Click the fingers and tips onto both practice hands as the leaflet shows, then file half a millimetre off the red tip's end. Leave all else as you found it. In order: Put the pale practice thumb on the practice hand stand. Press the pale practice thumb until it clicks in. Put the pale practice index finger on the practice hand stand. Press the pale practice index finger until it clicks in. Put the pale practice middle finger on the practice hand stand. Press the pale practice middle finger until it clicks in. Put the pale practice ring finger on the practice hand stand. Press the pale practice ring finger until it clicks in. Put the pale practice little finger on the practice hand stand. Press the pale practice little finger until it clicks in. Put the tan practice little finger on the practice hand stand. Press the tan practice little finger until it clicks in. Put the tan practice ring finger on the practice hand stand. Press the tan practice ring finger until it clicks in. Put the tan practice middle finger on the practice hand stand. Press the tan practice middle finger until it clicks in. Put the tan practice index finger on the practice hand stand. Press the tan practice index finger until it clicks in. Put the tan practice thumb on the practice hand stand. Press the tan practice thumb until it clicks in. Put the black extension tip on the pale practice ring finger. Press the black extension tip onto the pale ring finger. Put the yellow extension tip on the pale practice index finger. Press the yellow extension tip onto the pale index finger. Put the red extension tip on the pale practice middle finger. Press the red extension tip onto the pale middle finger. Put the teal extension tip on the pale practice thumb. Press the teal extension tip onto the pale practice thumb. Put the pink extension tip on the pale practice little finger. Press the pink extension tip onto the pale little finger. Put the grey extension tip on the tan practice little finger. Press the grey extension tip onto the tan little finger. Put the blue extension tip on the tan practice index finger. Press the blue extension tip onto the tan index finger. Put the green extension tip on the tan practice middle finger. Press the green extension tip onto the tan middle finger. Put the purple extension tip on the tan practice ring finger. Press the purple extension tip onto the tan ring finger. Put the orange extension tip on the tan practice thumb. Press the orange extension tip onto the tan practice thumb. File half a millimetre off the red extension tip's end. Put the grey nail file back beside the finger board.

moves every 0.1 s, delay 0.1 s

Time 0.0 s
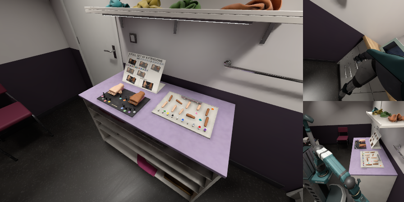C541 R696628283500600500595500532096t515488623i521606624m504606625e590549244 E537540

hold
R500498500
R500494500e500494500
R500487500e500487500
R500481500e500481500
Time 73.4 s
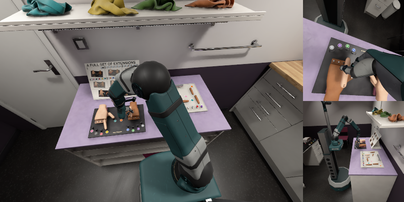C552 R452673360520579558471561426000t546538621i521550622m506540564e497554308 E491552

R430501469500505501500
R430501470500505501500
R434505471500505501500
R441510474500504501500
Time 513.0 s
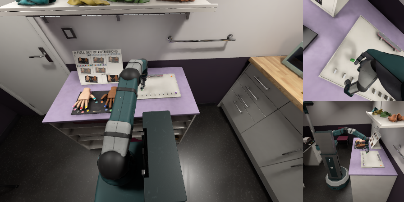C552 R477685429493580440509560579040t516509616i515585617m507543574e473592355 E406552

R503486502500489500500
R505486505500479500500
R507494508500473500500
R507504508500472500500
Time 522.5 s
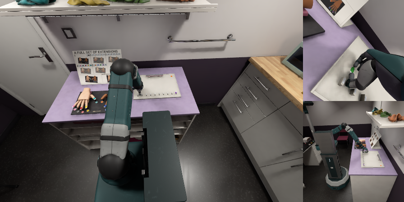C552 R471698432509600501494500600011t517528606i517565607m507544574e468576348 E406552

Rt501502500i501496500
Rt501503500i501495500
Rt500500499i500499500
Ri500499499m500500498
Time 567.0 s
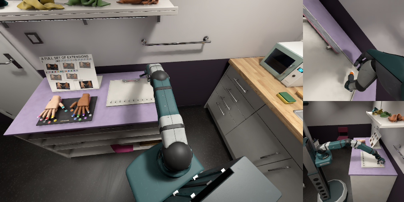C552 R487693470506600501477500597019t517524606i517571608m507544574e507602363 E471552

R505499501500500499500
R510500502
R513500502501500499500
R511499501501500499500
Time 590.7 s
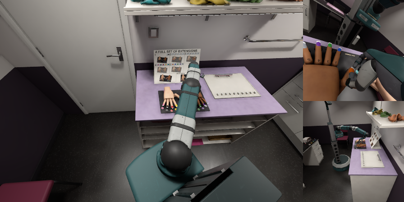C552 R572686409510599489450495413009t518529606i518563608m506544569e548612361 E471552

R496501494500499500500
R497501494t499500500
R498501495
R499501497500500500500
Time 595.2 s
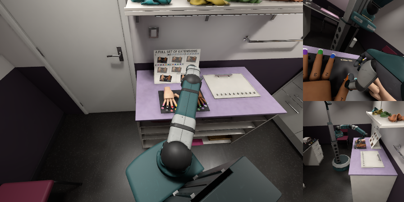C552 R568686402512597480446489416016t518525606i517569607m506544574e547605362 E471552

R503519497t498499501
R503519497
R503517496
R504510496t495499502
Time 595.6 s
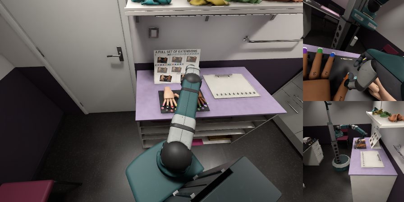C552 R567687403514598483446493416016t520526605i517569607m506544574e547603362 E471552

R504502496t495499502
R504494496t494499501
R502486497
R500481499t499499500
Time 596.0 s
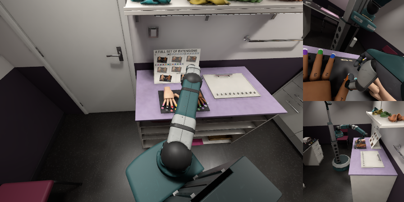C552 R567685401512597480446489416017t516525607i517569607m506544574e547603360 E471552

R500481499t502500499
R500489500
hold
Rt501500500
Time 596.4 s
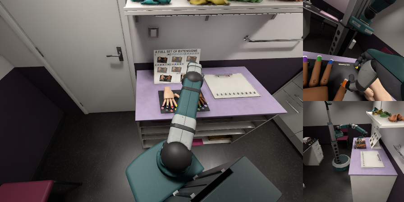C552 R568679401511597478446487417017t516524606i517569607m506544574e547600360 E471552

hold
hold
R500505500
R500511500
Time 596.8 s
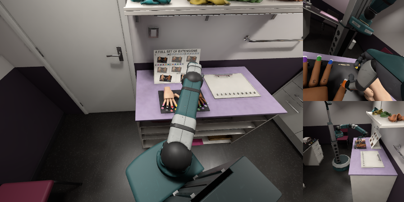C552 R567679401511597477446486417017t517524606i517569607m506544574e547601360 E471552

R499516500
R499519500
R499518500
R500515500500500500500
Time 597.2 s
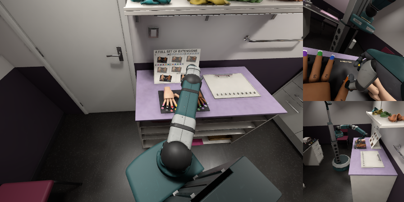C552 R567686401511597477447487417016t517525606i517569607m506544574e547606361 E471552

R500517499
R501520499
R502521499
R503522498
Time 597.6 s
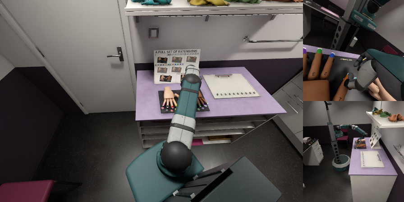C552 R567687403513597482446492416015t521526605i517569607m506544574e547604362 E471552

Rt495498502
hold
R505521496493500504500t493497503
Rt492496503
Rt491496503
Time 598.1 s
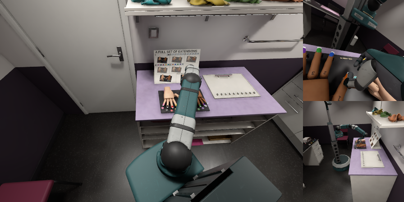C552 R567687404515597483446493416015t522527605i517569607m506544574e546603362 E471552

R505519496t490496503
R505511496t489495503
R504502496t489495503
R502494497t489495503
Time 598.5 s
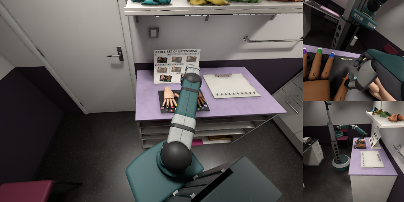C552 R567686402514597482445492417015t518526606i517569607m506544574e546603361 E471552

R500487499t491495502
R499481499t500499500
R500481498t507502498
R500489499
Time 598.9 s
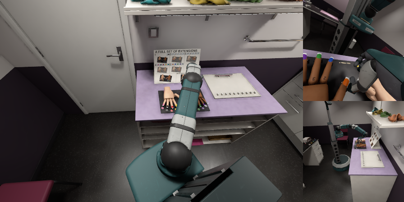C552 R567680401511597478446487417019t510522608i517569607m506544574e547602360 E471552

Rt505502499
R500500500
hold
R500499500
R500495500
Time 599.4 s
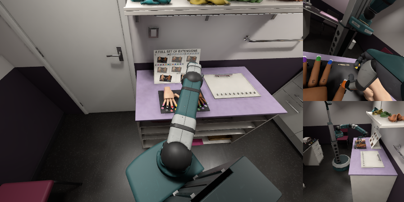C552 R567679401511597477446486417017t517524607i517569607m506544574e547601360 E471552

R500489500
R500482500
R500477500
R500479499
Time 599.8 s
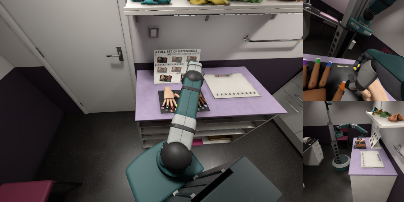C552 R567674401511597477446486417017t517525607i517569607m506544574e546598359 E471552

R500485499
R500493500
hold
hold
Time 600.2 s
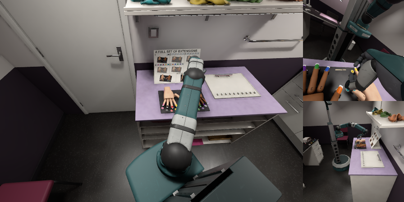C552 R567667401511597477446486417017t517525607i517569607m506544574e546594358 E471552

R500500500
Ri500501501
Rt513507502i499509505m500500506
Rt536524500i500531510m498510532
Rt547542489i502555501m497553551
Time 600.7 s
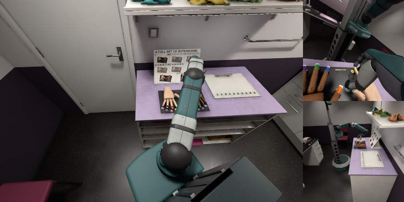C552 R567667401511597477446486417017t520526607i517571609m506543575e546594358 E471552

Rt536555475i508559486m498597528
Rt508556467i508540480m500596493
Rt490540473i508518486
Rt494518484i504504496m501511492
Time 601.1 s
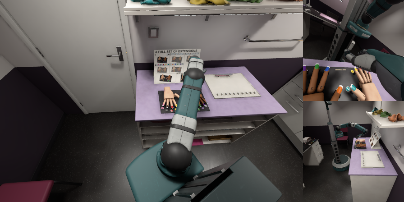C552 R567667401511597477446486417037t571583587i522637603m503633619e546594358 E471552

Rt495503499i499493507m500493506
Rt497486511i492463525m499454520
Rt487471516i490431528m500413499
Rt475460509i495419515m502413466
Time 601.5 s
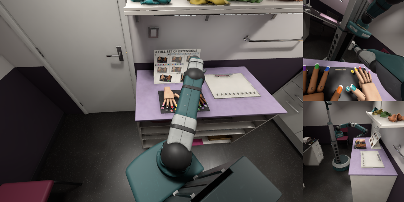C552 R567667401511597477446486417018t560598578i523630610m504633618e546594358 E471552

Rt467458496m503446452
Rt475471492i502471496m502483469
Rt487485495
Rt493494498i500496499m500499494
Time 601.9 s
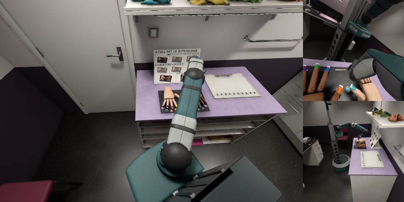C552 R567667401511597477446486417000t529551583i517552626m506544580e546594358 E471552

R500500500500501499500t497498499
R499500500501504495500m500500497
R499500501504508489500t499499499
R499499502507516481500
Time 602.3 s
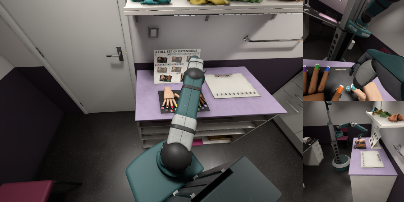C552 R567667401515596478442490419000t522545581i517548625m506543575e545591357 E471552

R499499503509524475500
R499500503511529473500t499500500
R499500503513533474500
R500499503514535476500
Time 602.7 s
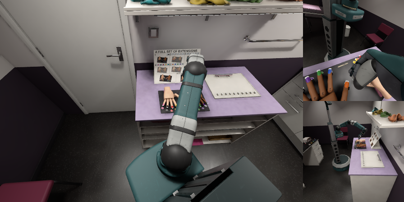C552 R567667402542589480420526446000t521544580i517548625m506543575e542578352 E471552

R502500503515537479500
R503500503516538482500
R503500502517539485500
R503499502518540487500
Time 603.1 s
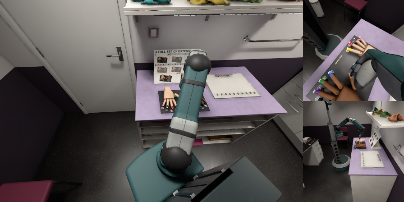C552 R568667404553580473416555496000t521544580i517548625m506543575e541570347 E471552

R504499502518541490500
R504499502519542493500
R504498502520542496500
R503498501521542498500
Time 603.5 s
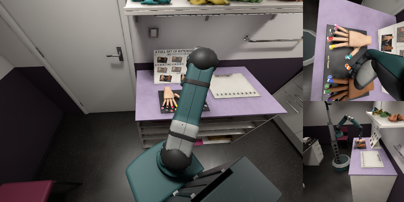C552 R569667404545581463442559557000t521544580i517548625m506543575e540560339 E471552

R503499501522541501500
R504501500523541503500
R504504500524539505500
R503509500524536507500
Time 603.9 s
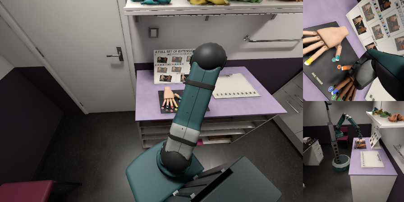C552 R570667405519594472498529596000t521544580i517548625m506543575e539552329 E471552

R504513501523532508500
R503512501518524507500
R502510500512515505500
R501505500506507503500
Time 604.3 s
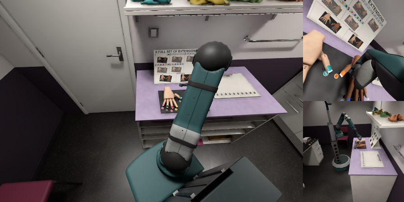C552 R570672406502600495534504594000t521544580i517548625m506543575e540551328 E471552

R501502500502503501500
hold
R500500500
R500501500501499499500
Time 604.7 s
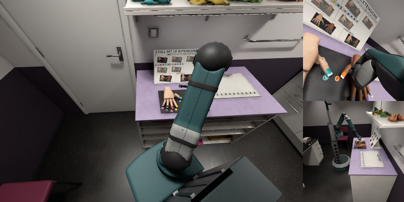C552 R571673406500600500541500591000t521544580i517548625m506543575e540552328 E471552

R500505500503499498500
R500511499506500498500
R499518498508500497500
R499522498509500496500
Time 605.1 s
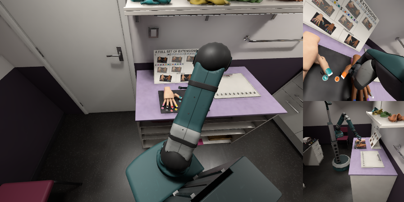C552 R571675406502600505540495591000t521544580i517548625m506543575e541553329 E471552

R499520499506500497500
R500516499503500499500
R500513500
R499515499
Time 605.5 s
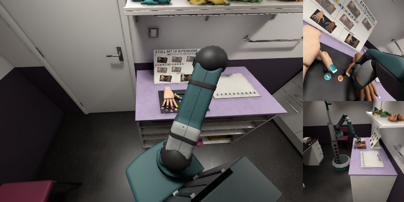C552 R571683406506599514540485590000t521544580i517546624m506543575e543557334 E471552

R499515499i500502501
R499516498
R498517498i499504501
R498515499
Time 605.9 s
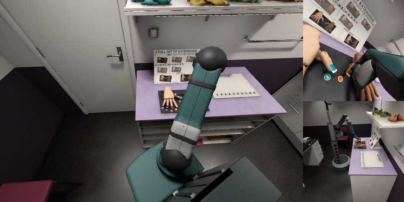C552 R571683407507599516540483590000t521544580i518545624m506543575e544558336 E471552

R499509499
R499500499i500503501
R499484499i499503501
R499469500i499504501
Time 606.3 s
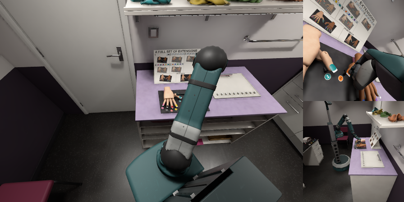C552 R571683406506599514540485590000t521544580i518546624m506543575e543557334 E471552

R500470499i499503501
R500483499i500502501
R501493500
hold
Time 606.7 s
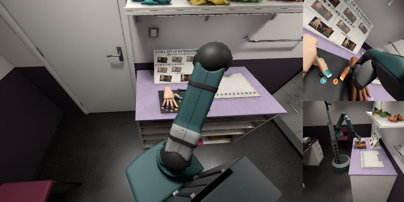C552 R571673406506599514540485590000t521544580i517547624m506543575e540551328 E471552

hold
hold
R500496501
R500491500
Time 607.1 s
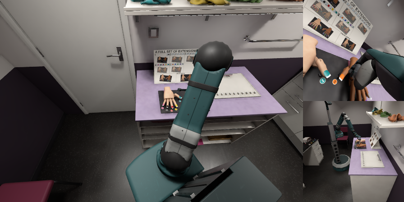C552 R571672406506599513540485590000t521544580i517548625m506543575e540550327 E471552

R500488500
R500489500
R500494500
hold
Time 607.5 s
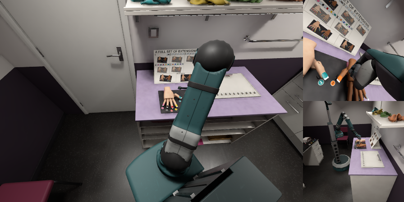C552 R571668406506599514540485590000t521544580i517548625m506543575e539548324 E471552

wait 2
Rt500500508i499508502m500500504
Rt498492529i499527504m499502520
Rt496467543i501542503m498523542
Rt495449533i503547497m498555544
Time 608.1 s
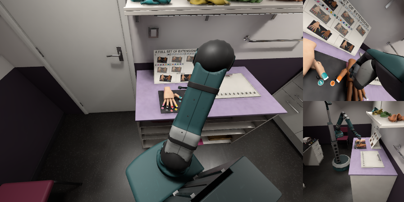C552 R571667406506599514540485590000t520544591i517558627m506543582e539548324 E471552

Rt497455514i505532495m499553527
Rt499473499m500539507
Rt500488498m500517500
hold
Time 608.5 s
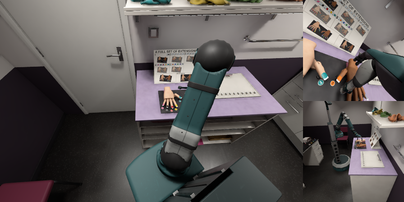C552 R571667406506599514540485590096t516491624i521605624m504601626e539548324 E471552

Rm500503500
hold
Rt500503501i500499501m500499500
R494500501500499500500t499517502i500483502m500488500
R484501502499497500500
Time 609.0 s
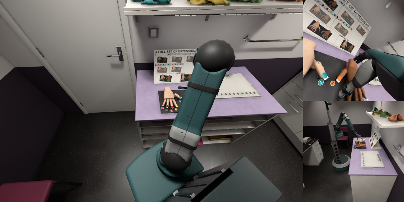C552 R570667406506599514540485591094t515493624i521601625m504602626e538548324 E471552

R469502503498493501500t500512500i500488500m500489500
R452504505497490501500t500508499i500491499m500489499
R441505506495487502500t500510500i500490500m500488500
R435506507494486502500t500512500i500489500m500488500
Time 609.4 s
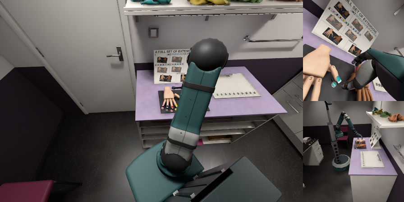C552 R555669408503599511529489595065t515507624i521585625m504589625e534548325 E471552

R435506507494486502500t500504500i500495500m500490500
R437505507494487501500t500503500i500497500m500495500
R446504506496489501500t500498500m500500499
R456503505497491501500t501510499i500492499m500497500
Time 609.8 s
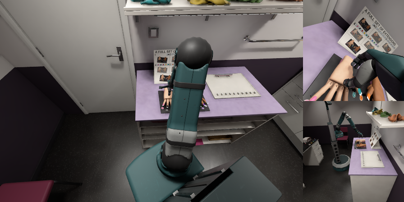C552 R529671410501600502510498599048t515514625i521577626m504578625e526548327 E471552

R468503503498494501500t500503500i500499500m500498500
R479502502499496501500t501513498i499493499m500495500
R488501501500498500500t499498500i500503500m500500501
Rm500501500
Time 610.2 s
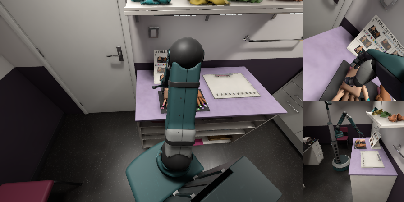C552 R518672411500600500501500600035t516523624i521572625m504575625e520549329 E471552

hold
R499500500500500500500
Rt500499500
R500500500
hold
B500500504
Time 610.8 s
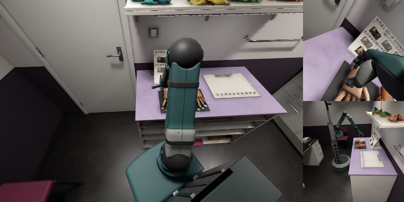C552 R517672411500600500501500600044t515518624i521576625m504576625e520549329 E471552

B500500513
B500500523
R499500499 B500500532
B500500540
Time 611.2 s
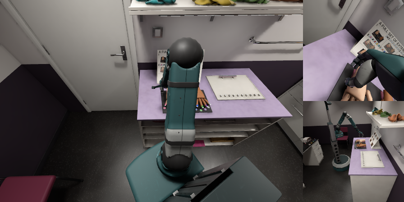C552 R517672411500600500501500600044t515518624i521576625m504576625e521549329 E471552

R499500500 B500500547
B500500554
B500500561
B500500567
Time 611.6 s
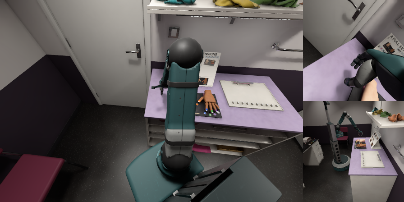C552 R517672411500600500501500600044t515518624i521576625m504576625e520549329 E471552

R499499500 B500500572
B500500576
B500500579
B500500581
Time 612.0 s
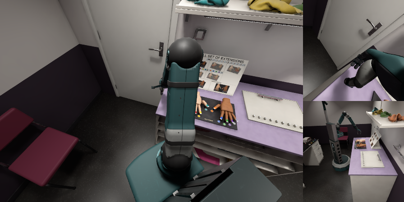C552 R517672411500600500501500600044t515518624i521576625m504576625e522549329 E471552

B500500583
B500500583
R499500500500500500500 B500500582
B500500580
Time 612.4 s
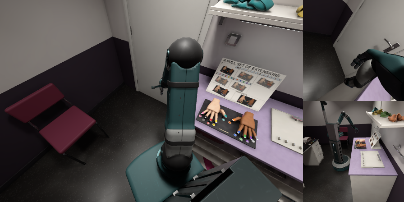C552 R517672411500600500501500600044t515518624i521576625m504576625e522549329 E471552

B500500578
B500500574
R500500499 B500500569
B500500564
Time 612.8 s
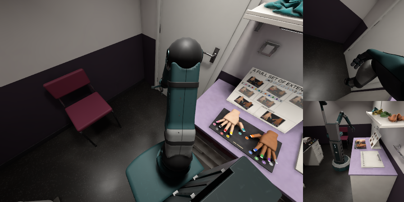C552 R517672411500600500501500600044t515518624i521576625m504576625e520549329 E471552

R501500500 B500500558
B500500551
B500500543
B500500535
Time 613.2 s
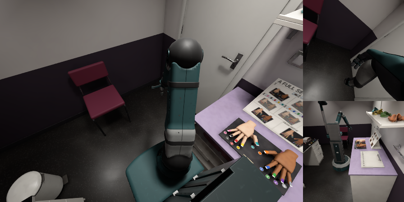C552 R517672411500600500501500600044t515518624i521576625m504576625e521549329 E471552

R500500500 B500500527
B500500518
B500500509
R501500500 B498500503
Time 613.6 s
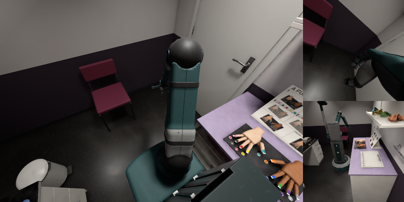C552 R517672411500600500501500600044t515518624i521576625m504576625e520549329 E471552

B494500500
B487500500
B480500500
B474500501
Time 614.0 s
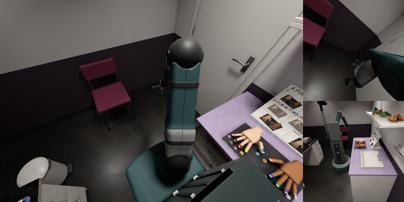C552 R517672411500600500501500600044t515518624i521576625m504576625e520549330 E471552

B468500501
R500500500 B462500501
B456500501
B451500502
